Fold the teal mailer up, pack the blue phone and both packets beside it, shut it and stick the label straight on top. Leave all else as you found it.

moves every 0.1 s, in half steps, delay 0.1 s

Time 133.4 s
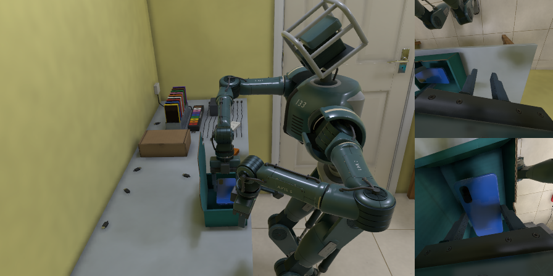C529 R505708514500599483600500497073e515633597 L517689453491598518462513408030e586638403

R494556502e500530490
R498552502
R498538500
R500528500
R500514502
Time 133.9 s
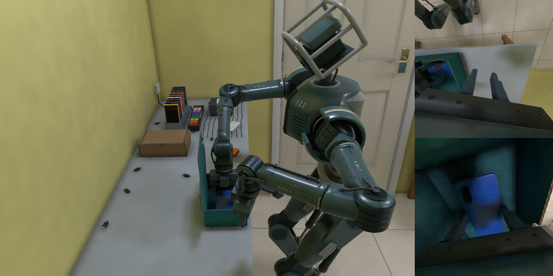C529 R504721515499598483600500497073e515641595 L517689453491598518462513408030e586638403

hold
hold
R500506500500500500513
hold
R500504500
hold
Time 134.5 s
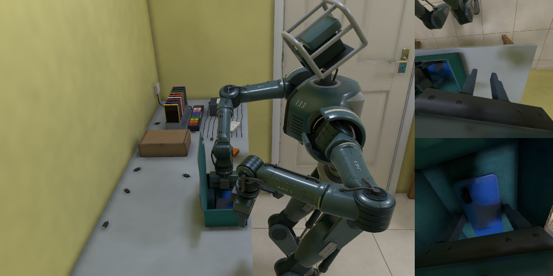C529 R504722514499598483600500497086e515642594 L517689453491598518462513408030e586638403

R500484502
R502458500
R504434500
R508424500e500452508
R512422508
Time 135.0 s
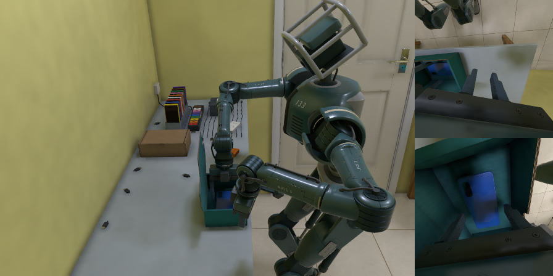C529 R505713515499598482600500497086e515638596 L517689453491598518462513408030e586638403

R522418517
R527434543500502498500
R520462577498506500500
R513488602498508500500e521482603
R511498610498508500500e529488605
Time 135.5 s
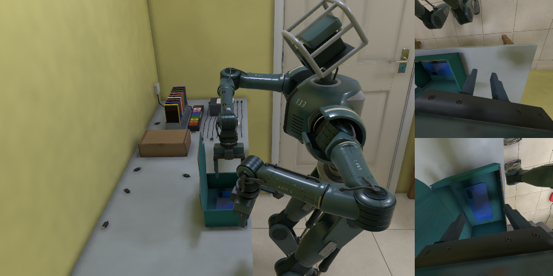C529 R510697527498598482600501494086e516627608 L518689453491598518462513408030e586637403

R511498608498508500500e539490609
R511498608498508500500
R511498608498508498500
R509498608498508500500
R509498608498508500500
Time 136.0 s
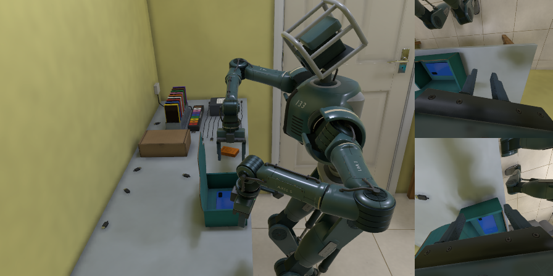C529 R513696555497598479599500487086e528626636 L517689453491598518462513408030e586638403

R509498608498508500500e582502588
R509498608498508500500
R511498608498510500500
R511498608498510500500
R509498606500508500500
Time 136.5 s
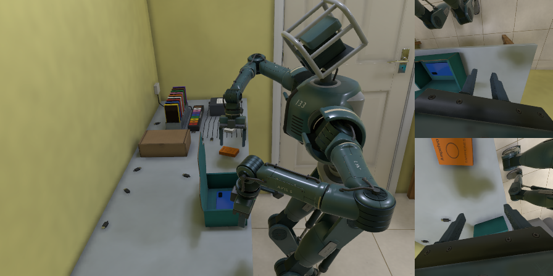C529 R515696584494597477598501479086e551628660 L517689453491598518462513408030e586638403

R509500604500508500500
R507502604498508500500
R507506602498508500500
R507508600498508500500
R509508598498508500497
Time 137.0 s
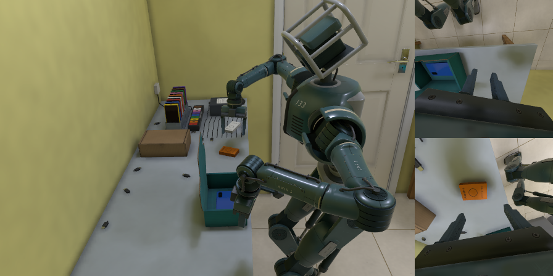C529 R518696612492597476596501472086e578634671 L518689453491598518462513408030e586638403

R509508598498508500500
R507510598500508502500
R507510598500508502500
R509510600498508500500
R509510600498508500500e538510495
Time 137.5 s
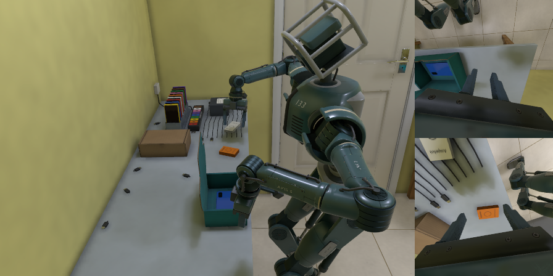C529 R520698638490596475594501465083e597638672 L517689453491598518462513408030e586638403

R507508598498508500500e526512495
R507508598500506500500
R507510598500508500497
R509512600498508500500
R509508600498508502500
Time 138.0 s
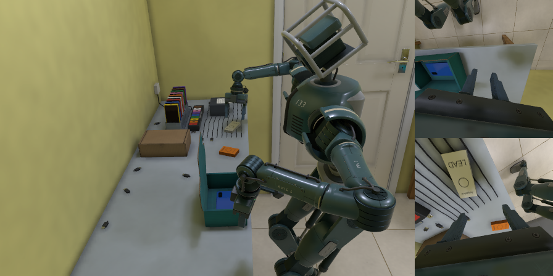C529 R522701664488596474591500458080e603639672 L517689453491598518462513408030e586637403

R507508600498508502500
R507508592500508500500
R506508582500506500500
R506506560500504500500
R503504528
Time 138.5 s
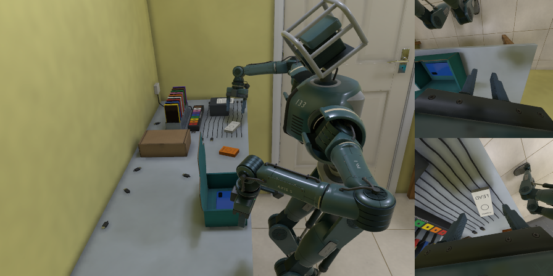C529 R525703688485595473588500453080e601638672 L517689453491598518462513408030e586637403

hold
hold
hold
R492520482500500500497
R483540464500500500496
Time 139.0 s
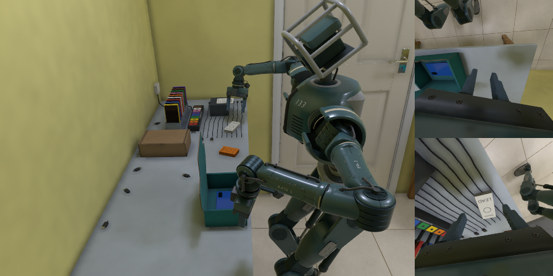C529 R525703690485595473588500452080e600638672 L517689453491598518462513408030e586637403

R481554457
R481554459500500500497
R485548466
R489540476500500500497
R492534482
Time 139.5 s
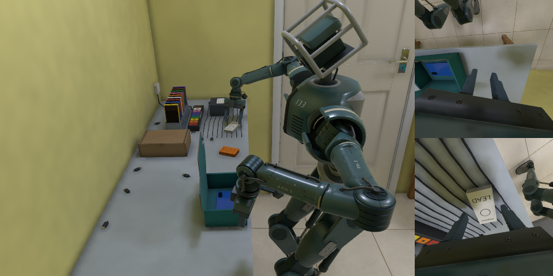C529 R520717680486595473588500453070e595638672 L517689453491598518462513408030e586637403

R492530486500500500497
R496520492
hold
hold
R500498500500500502497
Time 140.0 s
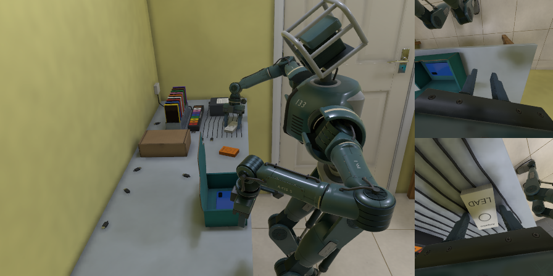C529 R519722678486595473588500453067e592638673 L517689453491598518462513408030e586637403

R500500500500500500496
R500500500500500500497
hold
R500500500500500500497
hold
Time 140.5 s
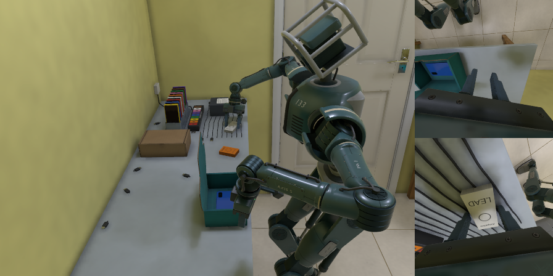C529 R519722678485595473588500453058e592638673 L517689453491598518462513408030e586637403

R500500500500500500497
hold
R500500500500500500497
hold
R500500500500500500497
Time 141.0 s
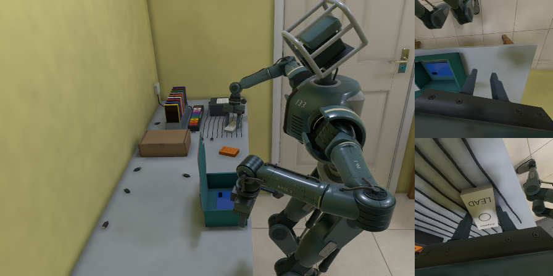C529 R519722678486595473588500453051e592638673 L517689453491598518462513408030e586637403

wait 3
R500496502
R504480508
R508462516
R511454520
R511456520
R506472512
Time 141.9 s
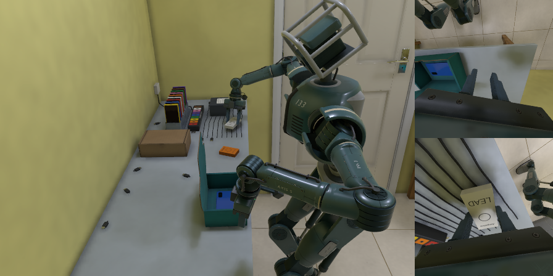C529 R520715680485595473588500453051e596638672 L518689453491598518462513408030e586637403

hold
hold
hold
R497490468500508500500e516508498
R494480436500518500500e530512495
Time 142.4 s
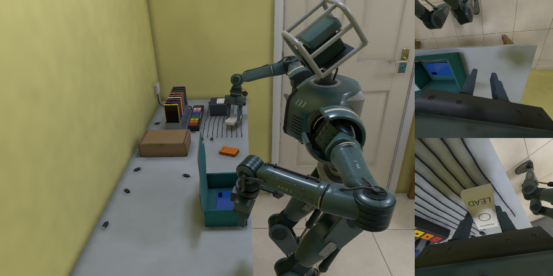C529 R521712681485595473588500452051e597638672 L517689453491598518462513408030e586637403

R492472412500526500500e534510497 L500500500
R489470402500528500500e526508495
R491470396498530500500e518506498
R489468396498530500500
R491470396498530498500
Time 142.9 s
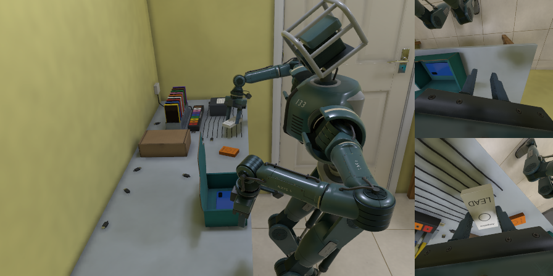C529 R518704657479595478574500432051e604640672 L517689453491598518462513408030e586637403

R489468396498530500500
R489470396500530500500
R491472396500530500500
R489476398498530500500
R491482400498530498500
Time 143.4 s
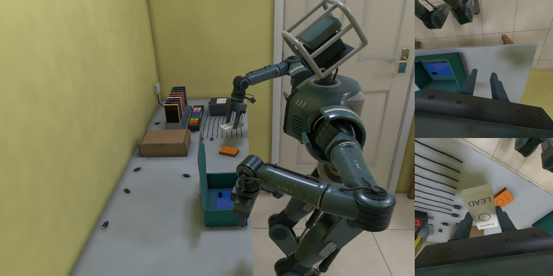C529 R516697629474595484553501415051e598638672 L517689453491598518462513408030e586637403

R491486400498530498500
R491488402498530500500
R489488402498528500500e393472479
R489490402500528500500
R489490404500528500500
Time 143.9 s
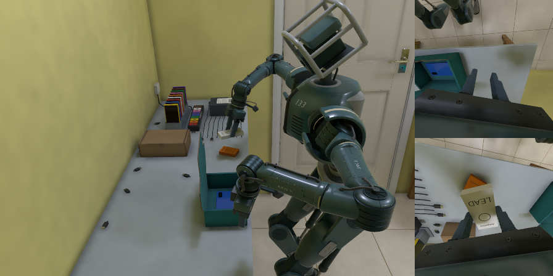C529 R513693603470595491529500404051e575633670 L517689453491598518462513408030e586637403

R491492402498528500500
R489492402498530500500e380474427
R489492404500528500500e386474413
R490490412500526500500e406478417
R492492428498520500500
